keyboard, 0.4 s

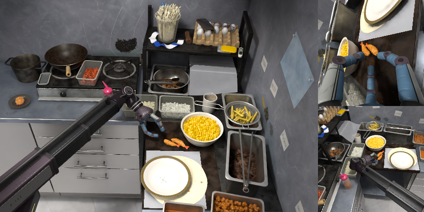R 31 1054 1019, 69 51 -51, -41 86 30, 36, tips 0 -26 146, 22 13 147, -22 13 146. Camera 1104, 2 66 75, 100 -3 0

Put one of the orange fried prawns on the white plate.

> a2 f1 s2 q2
